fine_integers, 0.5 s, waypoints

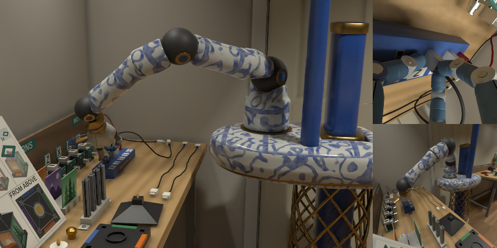R 567 30 60, 2 -69 -72, -4 -72 69, 14, tips 0 -21 147, 7 9 145, -8 10 145. Base. Camera 66 1374 510, 17 -95 -25, -98 -18 0
56681,2964,6040,23738,-392,382,1356,0,-2096,14650,688,863,14504,-757,975,14534,0,0,0

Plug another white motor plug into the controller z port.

56649,2628,5944,23831,-374,340,496,0,-2046,14647,-576,-40,13724,396,-13,13834,17,-15,2
